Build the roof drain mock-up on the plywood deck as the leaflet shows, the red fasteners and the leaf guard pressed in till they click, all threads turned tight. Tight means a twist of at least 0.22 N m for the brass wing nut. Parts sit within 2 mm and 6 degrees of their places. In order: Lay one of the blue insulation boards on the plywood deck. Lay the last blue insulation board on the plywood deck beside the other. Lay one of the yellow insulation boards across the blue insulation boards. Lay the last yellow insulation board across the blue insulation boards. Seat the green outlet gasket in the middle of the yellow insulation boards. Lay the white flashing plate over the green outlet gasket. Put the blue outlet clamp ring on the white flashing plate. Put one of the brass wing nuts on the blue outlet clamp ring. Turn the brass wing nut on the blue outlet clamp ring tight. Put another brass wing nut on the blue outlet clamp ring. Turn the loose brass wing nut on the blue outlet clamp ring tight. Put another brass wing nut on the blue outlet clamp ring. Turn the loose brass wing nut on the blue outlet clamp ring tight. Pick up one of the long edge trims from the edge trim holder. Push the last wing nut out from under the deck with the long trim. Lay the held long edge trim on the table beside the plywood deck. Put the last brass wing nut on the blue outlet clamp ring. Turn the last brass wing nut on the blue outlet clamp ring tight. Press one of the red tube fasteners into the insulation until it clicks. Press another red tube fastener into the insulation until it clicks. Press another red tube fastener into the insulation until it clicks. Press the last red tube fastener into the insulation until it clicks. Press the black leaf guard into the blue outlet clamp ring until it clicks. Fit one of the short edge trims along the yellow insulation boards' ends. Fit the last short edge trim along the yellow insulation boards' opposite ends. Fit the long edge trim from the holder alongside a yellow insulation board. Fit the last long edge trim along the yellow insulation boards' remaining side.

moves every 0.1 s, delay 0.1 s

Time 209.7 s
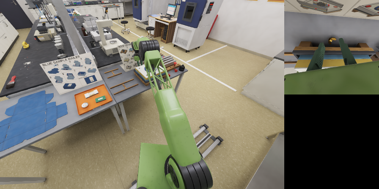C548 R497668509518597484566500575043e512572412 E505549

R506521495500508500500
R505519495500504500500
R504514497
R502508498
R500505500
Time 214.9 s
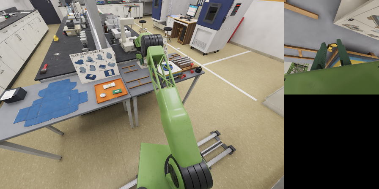C549 R505665507521597490541500591030e515561408 E505549

R513535495500475499500
R507525498500486500500
R503518499500495500500
R500511500
R499506500
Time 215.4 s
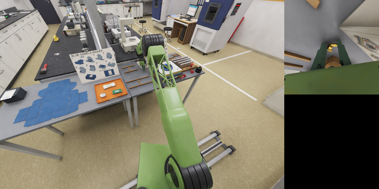C549 R508678506524597496517500598030e516562409 E505549

hold
R500501500500500500511
hold
hold
hold
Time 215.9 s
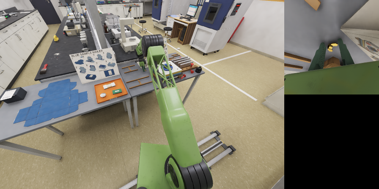C548 R508678506524597496517500599041e515562409 E505549

hold
hold
R498490501500499500500
R496480501499497502503
R497481500496489508500
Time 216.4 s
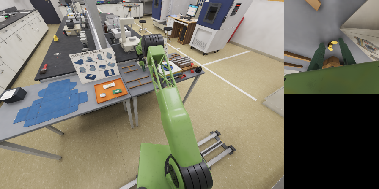C549 R507674506523597496515501599042e516560408 E505549

R501491500493480514500
R504497500492475518500
R504497499494474520500
R505498499495474520500
R505497499497474520500
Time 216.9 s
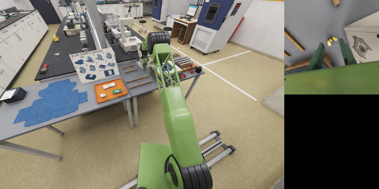C548 R509670505495599488470510595044e527559409 E505549

R504498500498476520500
R503498499499482516500
R501500500500489510500
R501499500500495505500
R501499500500498502500
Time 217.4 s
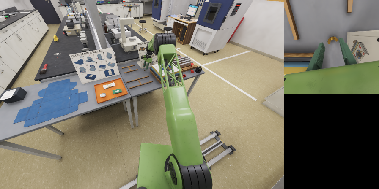C548 R510669505476596483443500582044e535561411 E505549

hold
hold
hold
hold
hold
R497508499500499500500
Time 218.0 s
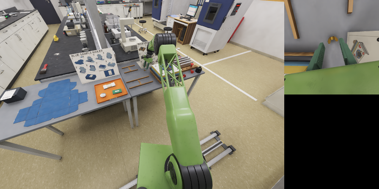C549 R510669505476596483442500582044e535561411 E505549

R494516498500497500500
R493518497
R496514497
R498509498
R499506500
